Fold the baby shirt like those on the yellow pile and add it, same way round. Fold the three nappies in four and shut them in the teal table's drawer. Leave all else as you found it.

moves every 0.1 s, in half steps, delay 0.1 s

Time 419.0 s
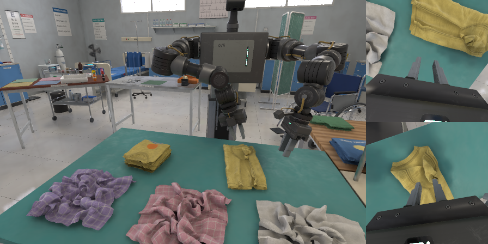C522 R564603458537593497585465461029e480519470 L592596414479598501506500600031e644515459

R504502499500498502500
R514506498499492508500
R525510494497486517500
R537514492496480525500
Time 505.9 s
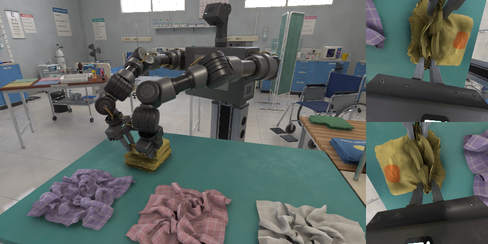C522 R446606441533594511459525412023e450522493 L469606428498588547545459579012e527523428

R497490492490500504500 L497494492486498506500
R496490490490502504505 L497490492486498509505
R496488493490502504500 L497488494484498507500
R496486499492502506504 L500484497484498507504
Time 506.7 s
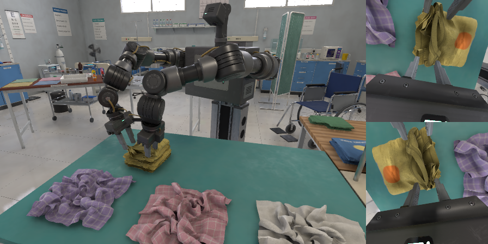C522 R444601439527596501457513411039e441516499 L469601426489594531546477586039e536517421

R493472507493502501500 L508470497489498509500e532468481
R490468510493502501500 L513468498487498510500e541474476
R489466514492500500500 L520464500487498510500
R489464520490500501500 L525462503487498510500
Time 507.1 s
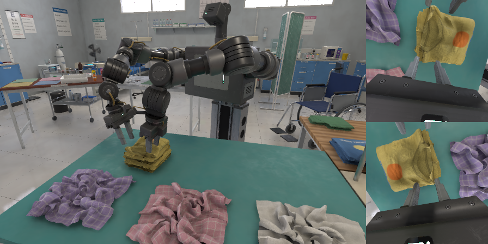C522 R443596440525597496456507411039e436511504 L470596426484596524546486588039e542511417

R486464523492502500500 L528464505487498510500
R486464523492502500500 L527466507489498509500
R489472520 L523472505492500506500
R493478516494500500500 L517478503494500506500
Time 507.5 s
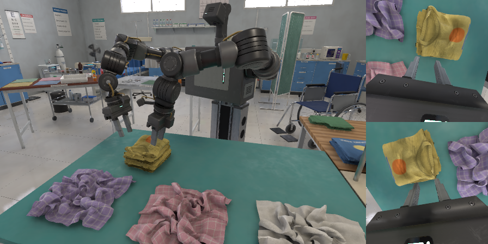C522 R440589444525596490455502411039e428507513 L475589426478596515545496589039e551506413

R494490509 L510488501497500503500
L506496500
hold
hold
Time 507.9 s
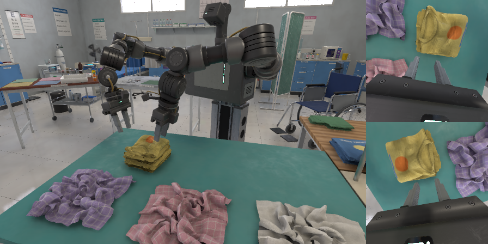C522 R439587446525596487455500411039e426505517 L477586427475596513545500589039e554504411

R501500501
R507500507 L500502508
R516500515 L499502524
R526502525500500500497 L496504541500500500497
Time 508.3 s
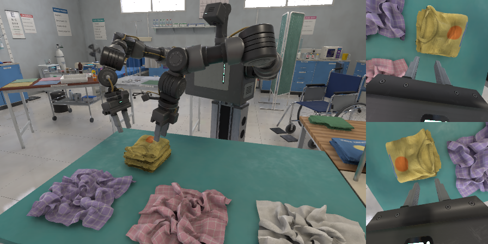C522 R439587446525596487455500411039e425505517 L477587427475596513545500589039e554504411

R533506532 L495506554
R538510538 L492510562
R543512539501500499497 L492512565500500500497
R546514539501500499495 L492516565500500500495e469504517
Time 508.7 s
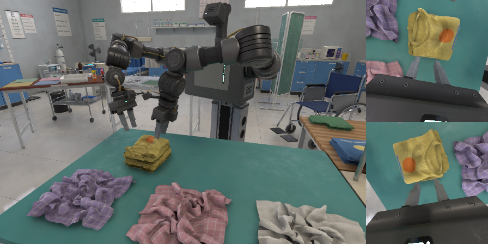C522 R445588451524596487455500411036e422506521 L476588436475596513545500589036e552505413

R543516536 L493516561
R537518531 L493518552
R528518525 L495518542
R521524515 L493522530
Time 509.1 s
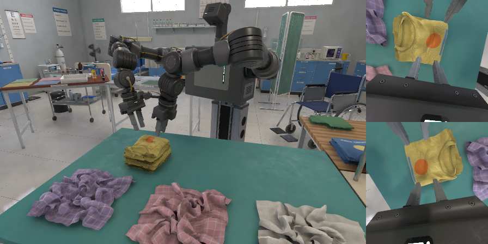C522 R453591458525596488455500411031e419508525 L475591447475596512545500589031e546506415

R516530507 L494528520
R511534503 L496532510
R507532501 L497532506
R504524501 L500526503
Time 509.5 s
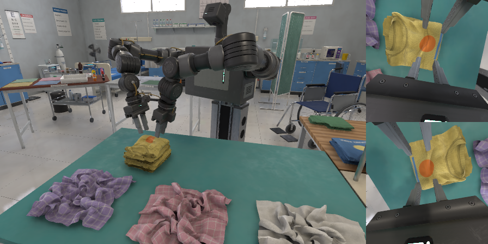C522 R456596460525596488455500411031e418512525 L474596451475596513545500589031e543509416

R501512501
L500504500
hold
R500500500
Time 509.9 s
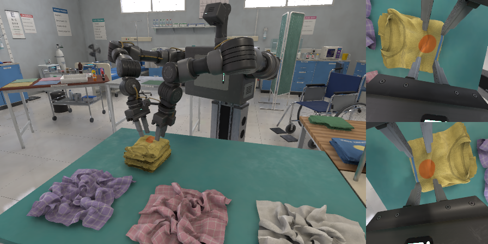C522 R457599460525596488455500411031e418514524 L474599452475596513545500589031e542512416

hold
R500504500 L500504500
R500508500 L500506500
R500510500 L501510501
R500512500 L500512500
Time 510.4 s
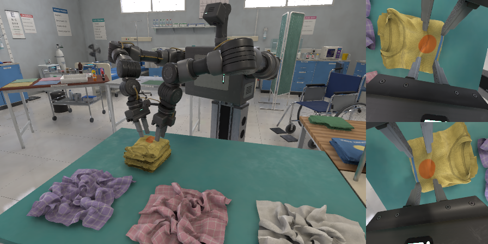C522 R457600460525596488455501411031e418514524 L474600452475596513545500589031e542512416

R500512500 L501514501
R500514500 L500514500
R500512500 L500514500500500500497
R500514500 L500512500
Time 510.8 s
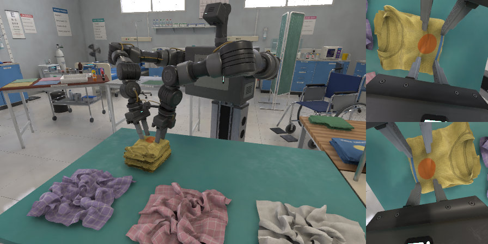C522 R456602460525596488455501411031e418516524 L474602452475596513545500589031e542514416

R500512500500500500497 L500512500
R500514500 L500512500
R503512500 L500514500
R503514500 L500514500
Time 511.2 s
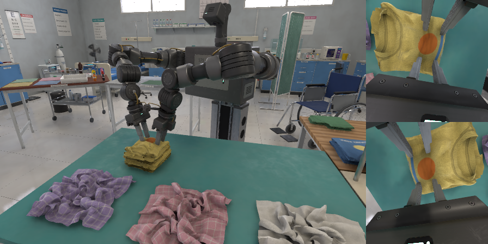C522 R456605460525596488455501411028e418518523 L474605452475596513545500589028e542516416

R500512500 L500514500
R500512500 L500512500500500500503
R500510500 L500510500500500500503e499498501
R500508500500500500503 L500506500500500500503e499496501
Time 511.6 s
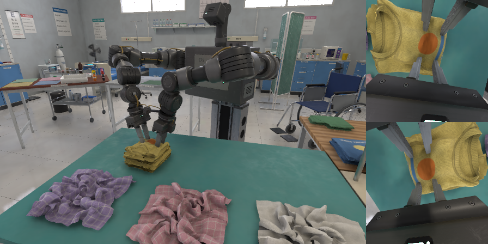C522 R457607460525596488455501411028e418519523 L474607452475596513545500589031e541518416

L501502499500500500497
hold
hold
R500500500500500500497
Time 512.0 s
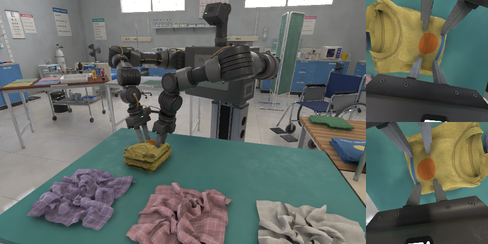C522 R457608460525596488455501411031e418520523 L474608452475596513545500589028e541517416

hold
hold
L500500500500500500503
hold
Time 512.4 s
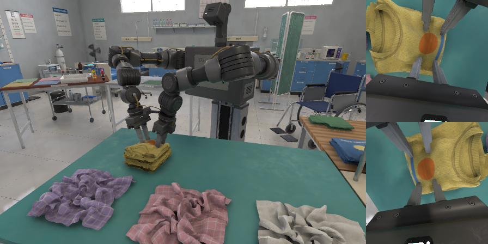C522 R457608460525596488455501411028e418520523 L474608452475596513545500589028e541517416

hold
L500500500500500500497
R500500500499500501503
hold
R500502500500500500500 L500502500
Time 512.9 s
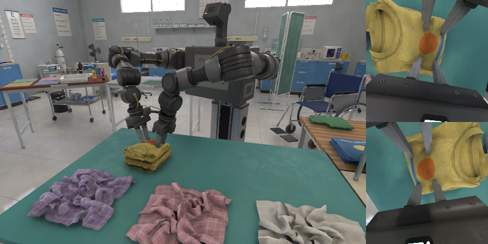C522 R457608460525596488455500411028e418520523 L474608452475596513545500589028e541517416

R501504501500500500497 L500506500
R501508501 L500508500
R500510500500500500500 L500510500
R500510500 L500508500500500500503
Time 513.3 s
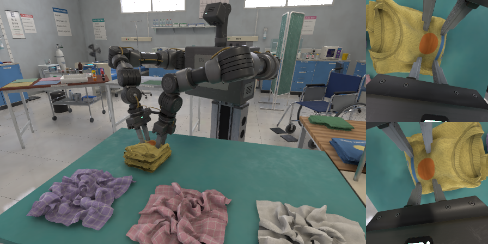C522 R457609460525596487455500411028e417520523 L474609452475596513545500589028e541518416

R500508500 L500508500
L500506500
L501504501500500500497
R500502500500500500503
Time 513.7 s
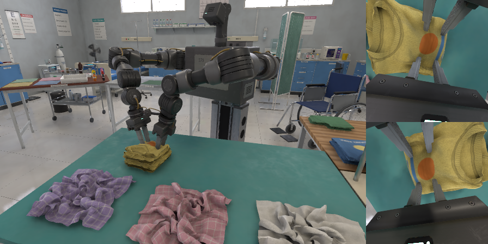C522 R457610460525596488455500411028e418521523 L474610452475596513545500589031e541519416

hold
hold
hold
R500500500500500500497
L500500500500500500503
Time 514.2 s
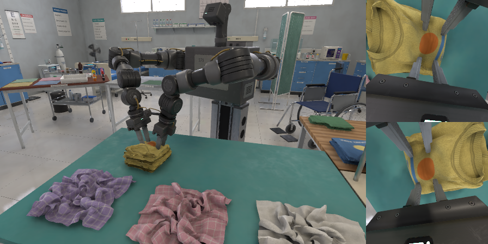C522 R457610460525596488455500411030e417522523 L474610452475596513545500589028e541519416

hold
hold
hold
L500500500500500500497
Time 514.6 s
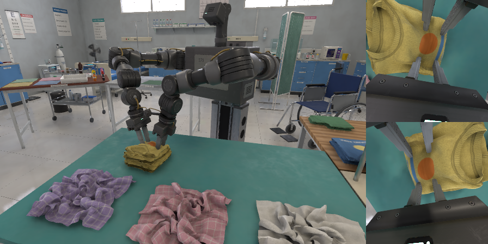C522 R457610460525596488455500411027e417522523 L474610452475596513545500589031e541519416

hold
R500500500500500500503
L500500500500500500509
R500494500 L500496500
R499484499 L500486500
R499472499500500500497 L500474497
R497462500 L500462497500500500490
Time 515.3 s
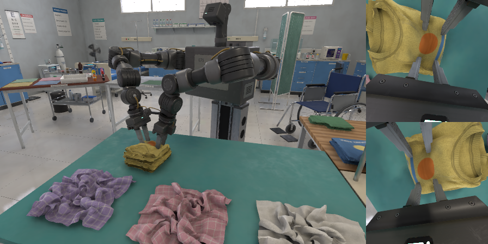C522 R456608460525596488455500411030e417521523 L474608452475596513545500589030e541518416

R496456501 L501456496
R494456500 L501456496
R491458497500500500503 L501458493500500500510
R487460493 L504460487
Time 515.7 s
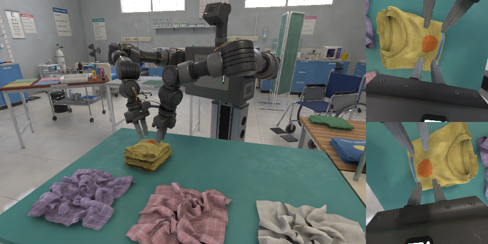C522 R456601460525596488455500411027e417516524 L474601451475596513545500589021e543514416

R477460489500500500506 L510462476500500500513
R472462486e506466503 L512462465
R463464483e510470496 L514462455500500500503
R459464479 L515464450
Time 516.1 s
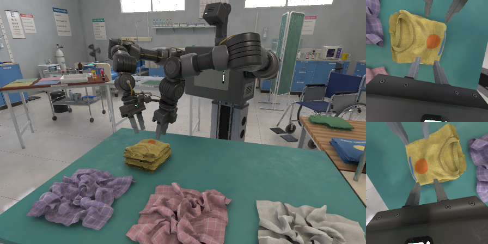C522 R451593458525596488455500411033e418511525 L476593446475596513545500589037e546509414

R456466476500500500505 L515466448
R457470478 L517470449e531474491
R462476479 L515474453500500500504
R470480485 L514482463
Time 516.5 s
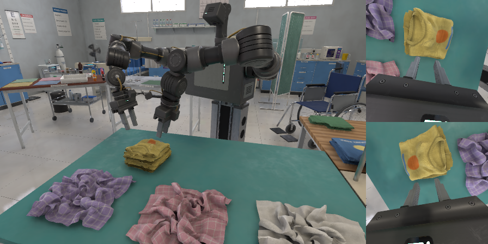C522 R443587454525596488455500411038e420507524 L478587437475596513545500589041e553504412

R479486490 L508488474
L504494487
hold
hold
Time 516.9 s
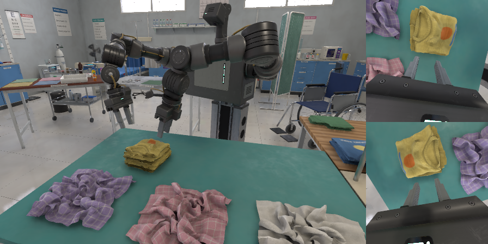C522 R440585452525596488455500411038e421505523 L480585432475596513545500589041e556502411

R500500500
L499500501
R506508494 L493506501499500499500
R514516489501500501497 L484516502499500499496
R522526480 L477526503499500496500
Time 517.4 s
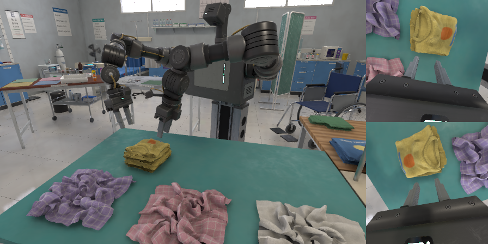C522 R440585452525596488455500411038e421505522 L480585432475596513545500589041e555502411

R528530474501500504500 L472532503499500496494
R529536473501500504500 L472534503
R530538476501500504500 L472538503499500499500
R525540480 L477540503499500499500
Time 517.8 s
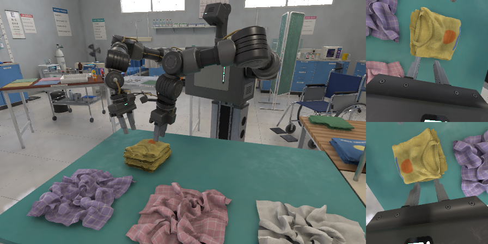C522 R444591448523597489455500411035e424509517 L475591433478597512545499589035e549506414

R521536481 L480538503
R513536490 L487536504
R508534494 L490534504
R504534499 L496534504
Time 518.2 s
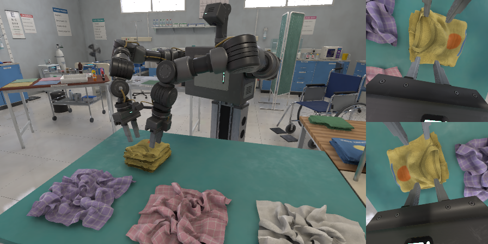C522 R449598444522597489455501411035e427513512 L471598433478597511545500589035e544511416

R504534499 L496534501
R504530499 L499530501
R503526500 L499528501
R501522499e504504496 L499522501
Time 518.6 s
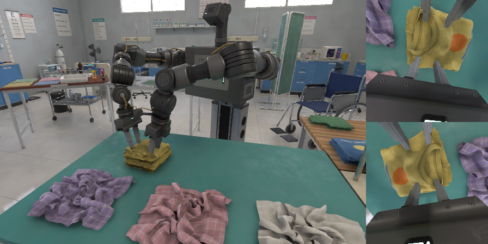C522 R449604444522597489455500411035e427518511 L470604434478597511545500589035e542515416

R500520500501500501497e506502494 L500520500e496504501
R500516500e504506496 L500516500e497502500
R501514501 L500512500
R501512501 L501512501
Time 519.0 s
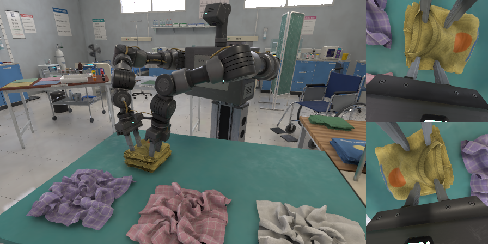C522 R449608444522597490455501411032e428519510 L470608434478597511545500589035e542517416

R500510500 L500508500
hold
L500502500
hold
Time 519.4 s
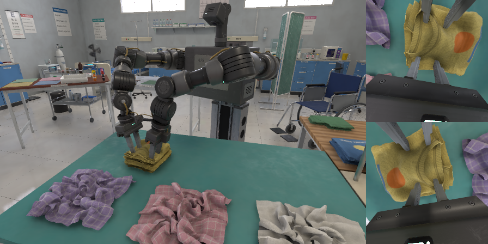C522 R450610444522597490455501411032e428521510 L470610434478597511545500589035e541518416

hold
R499490501 L500490500
R499480501 L501480499
R497466500 L501466499
R499458501 L504460499
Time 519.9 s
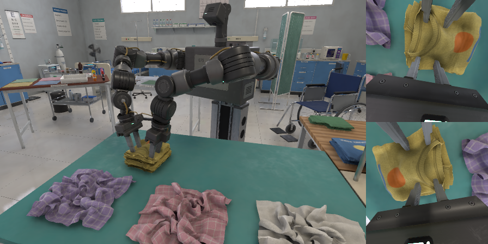C522 R449608444522597490455501411032e428520510 L470608434478597511545500589035e542517416

R496452501 L504454499
R496454504 L507454499
R494456509 L511456500
R492458514499500499503 L518458498
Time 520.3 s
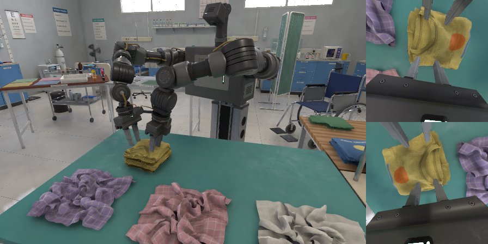C522 R449600444522597490455501411032e428515511 L471600433478597511545500589035e544512415

R489458523 L531456500
R487456530 L542454503501500501503
R485454538499500499500 L552454504
R483454543 L559456502501500501504e556466480
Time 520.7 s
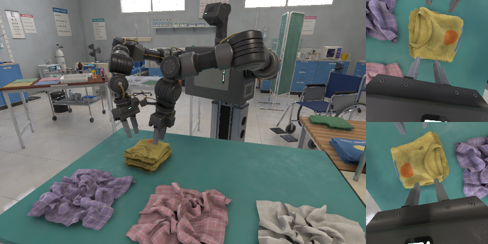C522 R447592448522597489455500411035e425510516 L476592433478597511545500589035e549507413

R482456544500500497500 L562456505501500501500e561464481
R482460544500500497504 L562460505501500501500
R482464544500500497500e479472547 L558464507501500501500
R485470538 L552470504501500501500
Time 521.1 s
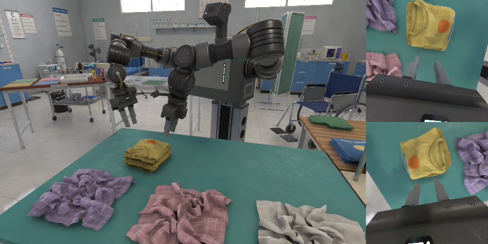C522 R444584456524596488455500411035e419505525 L487584434477596512545500589039e561501409

R487476530499500499500 L544476504
R492482523 L534482503
R494490514 L518490501
L507498501
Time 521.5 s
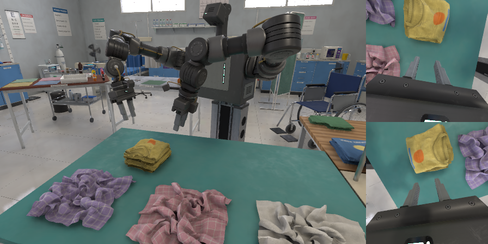C522 R441579462524596487455500411039e416501532 L496579435476596512545500590039e570498407

hold
hold
hold
R491502497501494504500 L491502492
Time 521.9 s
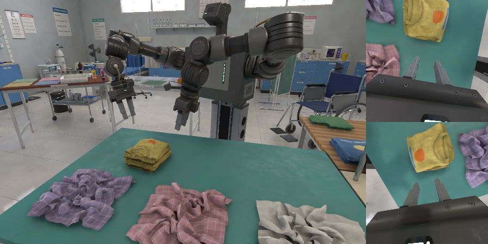C522 R441579463525596487455500411039e416501533 L497579435476596512545500589039e570498407

R480506492501490510500 L480506483
R470510485503484517500 L470510473
R465514482503482520500 L463514469500500500497
R459514479504478524500 L457516464
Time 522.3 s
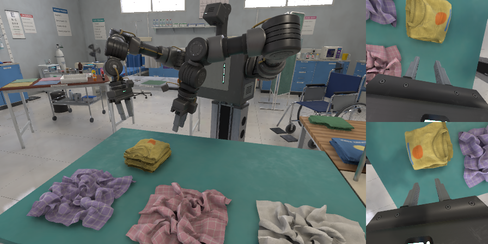C522 R438580462520597490460499408039e418500530 L494580432476596512545500589039e568499407

R453516479503474525497 L453516459499500501496
R449518475504470527500 L450518459499500499500e456510513
R447522474504470527500 L450522457e453510516
R447524471506468528500 L447522457
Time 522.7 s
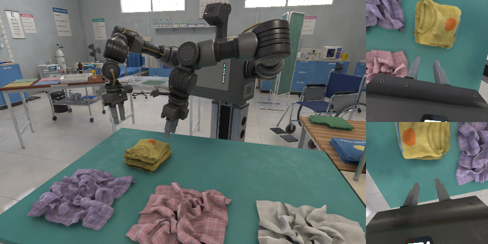C522 R429583458506600494476496403036e424498522 L485583425476596513545499589034e562501409

R447524471506468528500 L449524458499500499496
R449524469504466527500 L449524461
R450524468504466524500 L452524464
R453524468503466523497 L455524469497500500500
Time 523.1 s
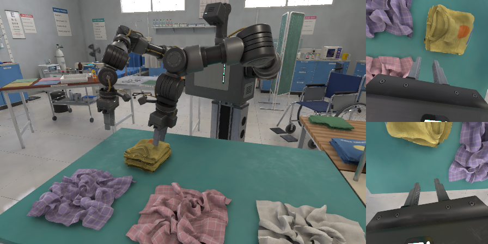C522 R420587452490599498497497400036e431499513 L476587417478597512545499589030e552504412

R459524468503468520500e521528470 L460524472
R464524468500470517500e508536480 L466524478499500499500
R469526469499470513500e498542487 L472524483499500499497
R473524468496468513500e491536497 L473526490497500497500
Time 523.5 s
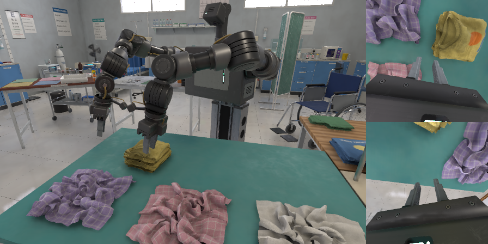C522 R412592446478597496518500402033e435504507 L468592412478597512545499589030e543509417

R474526469494466511500e487534502 L474526492497500497496
R474526469493466513500 L474528492497500497500
R473528468492466514500 L476528493497500497500
R474528469492466514500 L477528495497500497500
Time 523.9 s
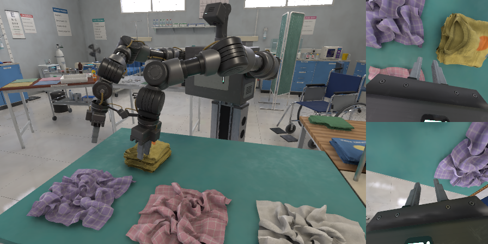C522 R407597440472595488539499408033e434511506 L463597410480597511545500589026e536513421

R476530470493466513500 L479528496499500496500
R479528473493472510500 L482528496
R479528476493476510500e486534506 L483528497
R481526479494482509500e487540504 L490528499499498499500
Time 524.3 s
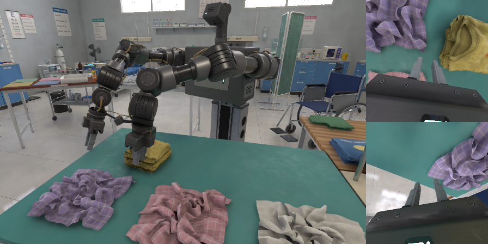C522 R402602434468592477558500418033e432515507 L459602409482598510545499589026e528518427

R484528482496488507500 L493526499
R487526485496492504500 L494526500
R489526486497494503500 L497526500
R490526487 L497526500
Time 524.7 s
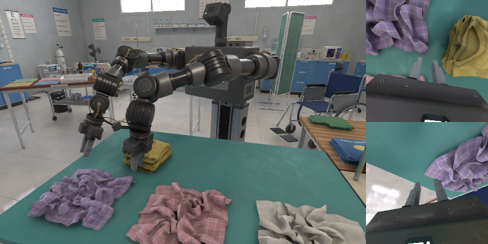C522 R399608431467590472565500424033e431521507 L457607409483598509545499590026e525523430

R490526487499496501500 L497528500
R489524489 L497526500
R490522493 L499522501
R494516494 L499516501
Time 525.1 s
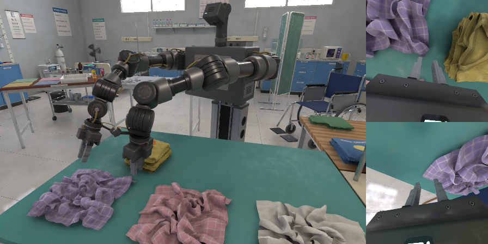C522 R397613428467589470567500426033e432526505 L457613409483598509545500590026e524527431

R497512497 L500512500
R497506497 L500506500
R499502499
hold
